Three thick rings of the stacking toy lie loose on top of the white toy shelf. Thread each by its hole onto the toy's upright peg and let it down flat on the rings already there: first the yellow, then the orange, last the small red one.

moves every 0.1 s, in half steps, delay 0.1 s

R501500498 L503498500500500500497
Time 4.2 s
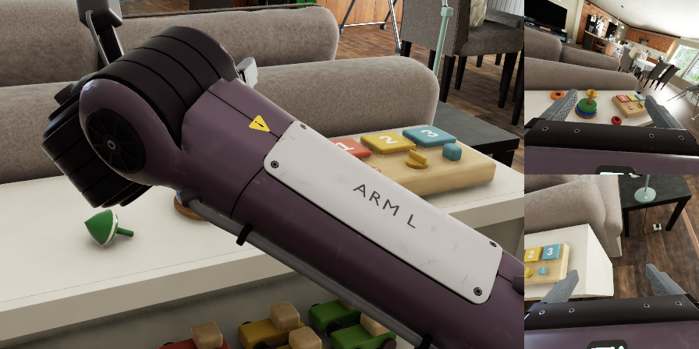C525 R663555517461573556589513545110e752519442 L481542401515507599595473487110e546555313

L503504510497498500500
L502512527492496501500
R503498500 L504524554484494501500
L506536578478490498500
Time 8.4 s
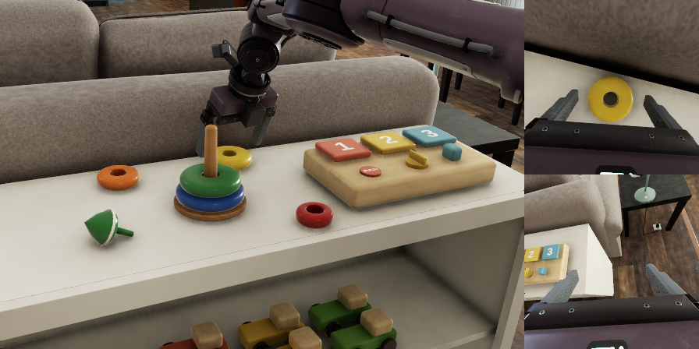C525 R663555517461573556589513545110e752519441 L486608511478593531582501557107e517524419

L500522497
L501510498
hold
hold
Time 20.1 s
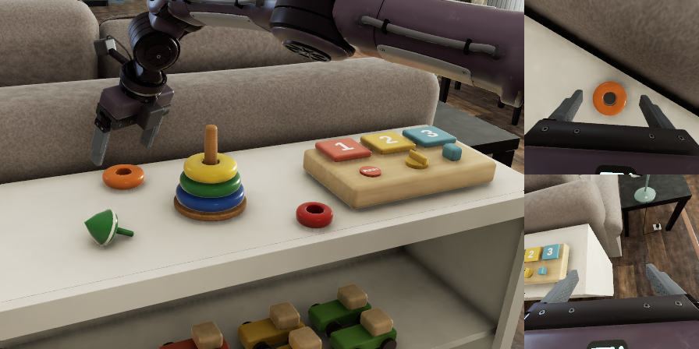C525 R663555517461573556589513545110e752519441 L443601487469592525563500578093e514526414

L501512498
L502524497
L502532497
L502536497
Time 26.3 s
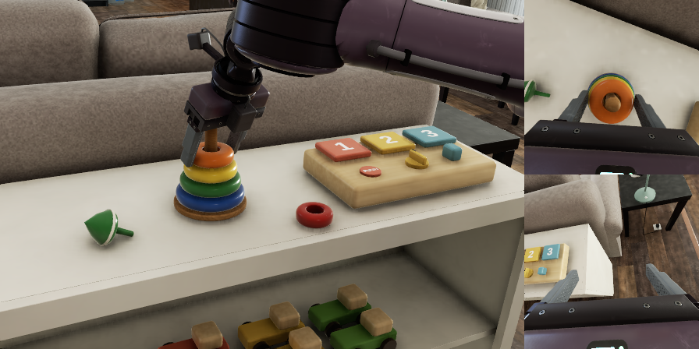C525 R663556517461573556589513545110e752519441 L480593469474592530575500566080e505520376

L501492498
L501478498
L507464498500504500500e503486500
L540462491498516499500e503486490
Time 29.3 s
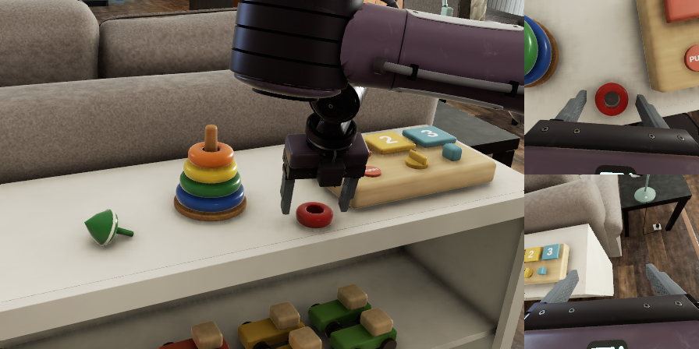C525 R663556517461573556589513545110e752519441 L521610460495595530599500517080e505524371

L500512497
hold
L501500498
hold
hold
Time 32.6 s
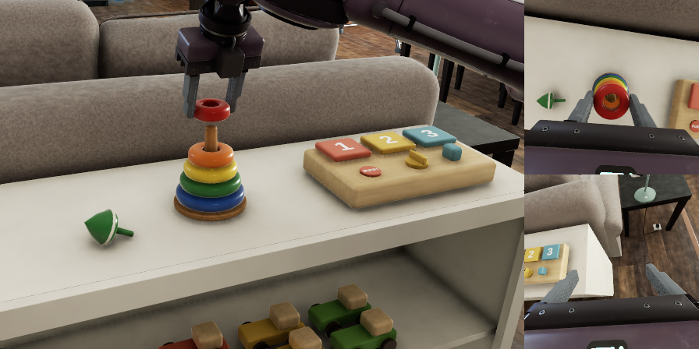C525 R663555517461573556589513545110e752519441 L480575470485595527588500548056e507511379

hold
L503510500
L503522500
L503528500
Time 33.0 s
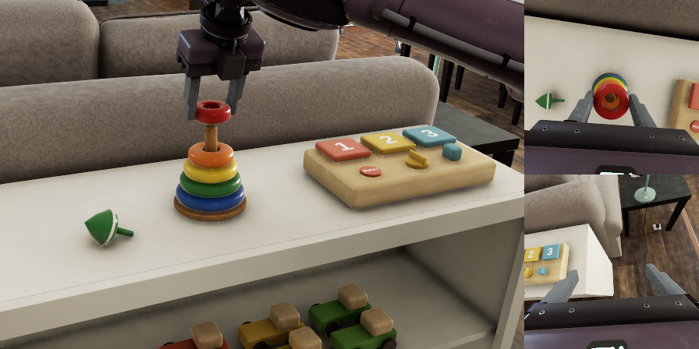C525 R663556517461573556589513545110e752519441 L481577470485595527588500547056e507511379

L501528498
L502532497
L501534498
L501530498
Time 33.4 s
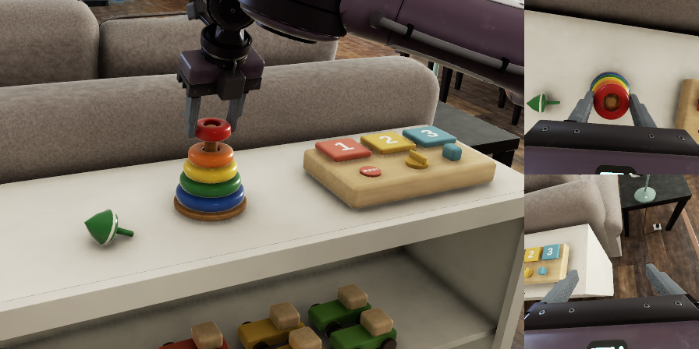C525 R663555517461573556589513545110e752519441 L481584470485595527588500547056e506513379

L501522498
L501510498
hold
hold
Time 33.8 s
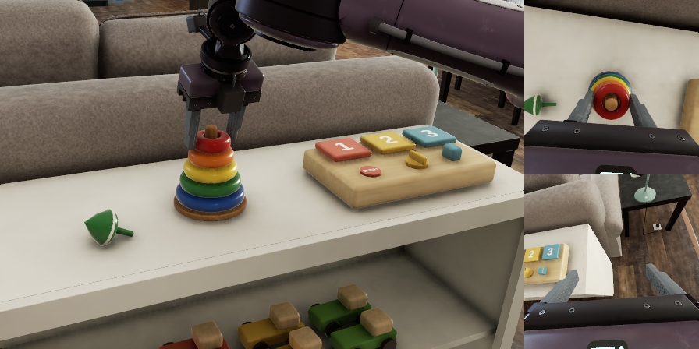C525 R663555517461573556589513545110e752519441 L481588470485595528588500547056e506515379

L501502498500500500531
hold
hold
hold
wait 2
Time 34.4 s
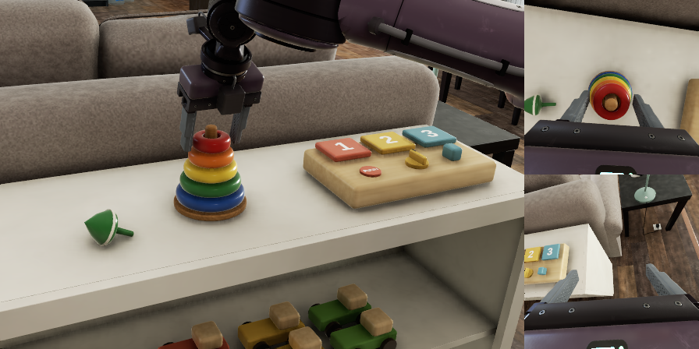C525 R663556517461573556589513545110e752519441 L481588470485595527588500547077e506515379

L501494498
L501480498
L502464497
L507444488503500502500
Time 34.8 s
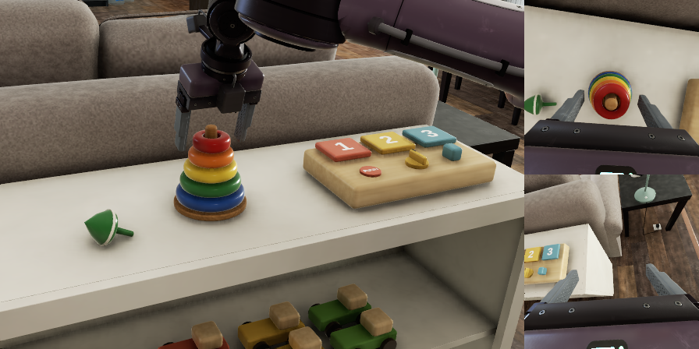C525 R663555517461573556589513545110e752519441 L481587470485595528588500547087e506515379

L513428477509500505500
L518420463511500506500e503496447
L523420457511500506500
L523428457509500505500
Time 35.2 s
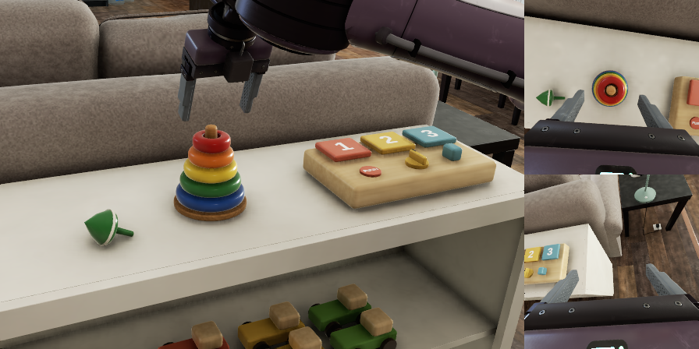C525 R663555517461573556589513545110e752519441 L483572465482593533588500548087e507514370

L521436460508500503500e506502459
L517448468506500502500e510488467
L514462475503500502500e512478474
L508478486502500501500e508484486
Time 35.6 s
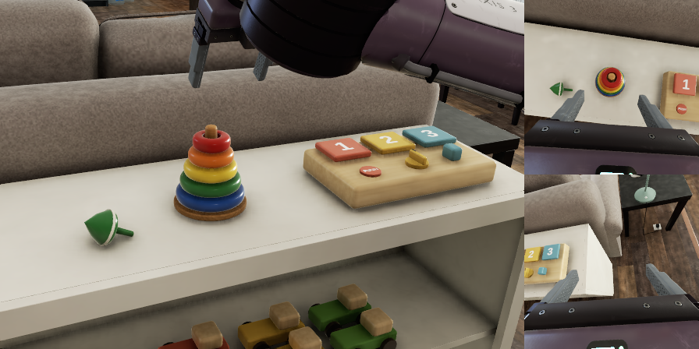C525 R663556517461573556589513545110e752519441 L488558457479590539588500548087e508514360

L504490495
hold
L501500498
hold
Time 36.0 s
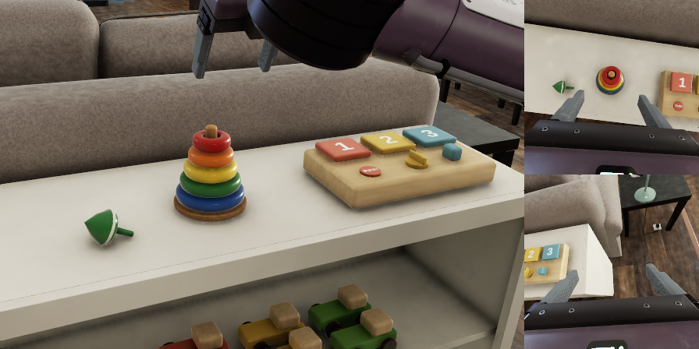C525 R663556517461573556589513545110e752519442 L489555455479589539588500548087e509512358

hold
hold
L502498497
hold
hold
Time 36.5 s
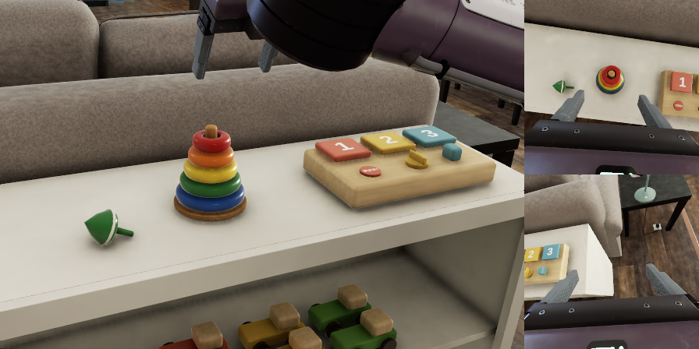C525 R663556517461573556589513545110e752519441 L489555455479590539588500548087e509513358

hold
hold
hold
hold
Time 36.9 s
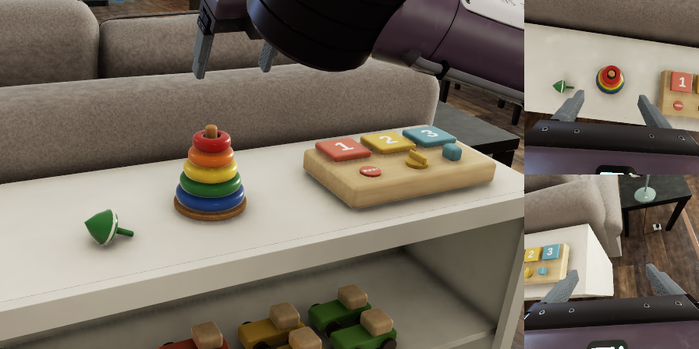C525 R663555517461573556589513545110e752519441 L489555455479589539588500548087e509513358

hold
hold
hold
hold
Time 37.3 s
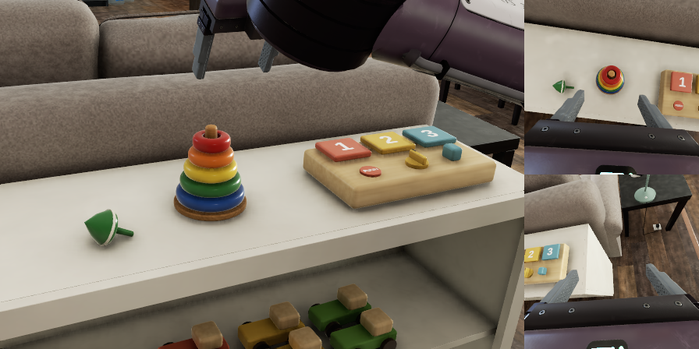C525 R663555517461573556589513545110e752519441 L489555455479589539588500548087e509513358

done
